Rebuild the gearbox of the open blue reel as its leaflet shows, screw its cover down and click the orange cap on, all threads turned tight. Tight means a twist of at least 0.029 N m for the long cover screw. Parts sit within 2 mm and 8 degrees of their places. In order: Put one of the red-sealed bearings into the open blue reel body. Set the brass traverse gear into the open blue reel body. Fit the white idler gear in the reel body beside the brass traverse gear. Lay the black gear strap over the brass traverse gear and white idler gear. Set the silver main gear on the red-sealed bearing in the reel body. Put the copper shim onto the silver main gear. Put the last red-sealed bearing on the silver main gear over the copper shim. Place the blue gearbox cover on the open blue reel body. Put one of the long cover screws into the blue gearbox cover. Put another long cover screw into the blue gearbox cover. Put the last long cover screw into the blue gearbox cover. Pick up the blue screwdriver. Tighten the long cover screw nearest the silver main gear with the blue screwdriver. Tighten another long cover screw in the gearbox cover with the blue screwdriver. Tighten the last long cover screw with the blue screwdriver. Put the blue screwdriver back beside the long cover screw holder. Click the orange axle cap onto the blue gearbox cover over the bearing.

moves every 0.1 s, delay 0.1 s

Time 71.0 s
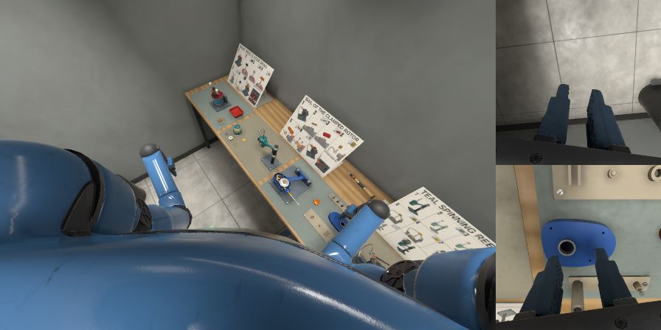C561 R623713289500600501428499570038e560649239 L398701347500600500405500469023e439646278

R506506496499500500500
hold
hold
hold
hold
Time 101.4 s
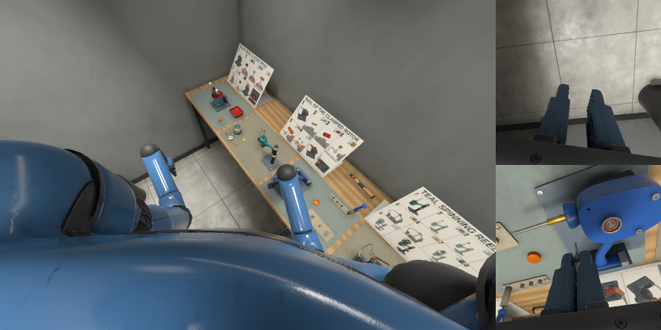C561 R556698333533593518451501587007e554649244 L398701347500600500405500469023e439646278

R486515504500492501500
R495509502
hold
R501500500
hold
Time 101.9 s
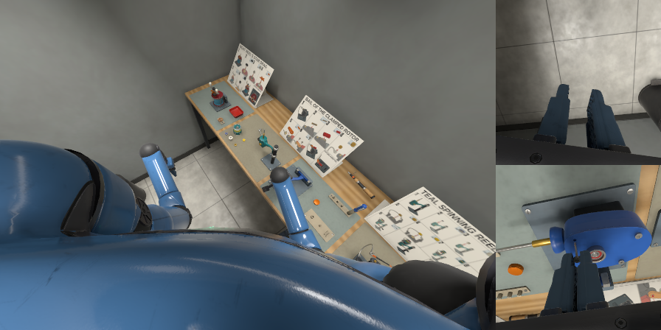C561 R550703334530593521443500582007e554649245 L398701347500600500405500469023e439646278

hold
R499500499
R499501499
hold
R500502499
R500503500
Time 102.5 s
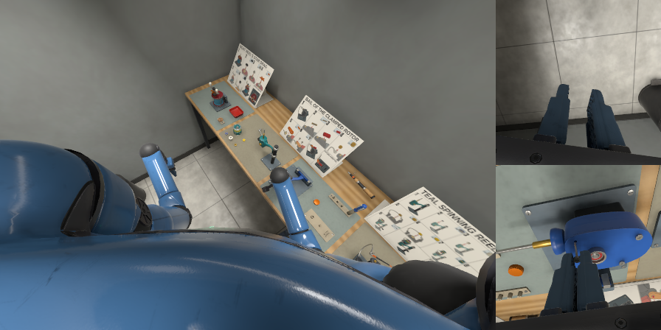C561 R550703334530593521443500582007e554649245 L398701347500600500405500469023e439646278

R500504500
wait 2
R500500500
hold
R500500500
R500503500
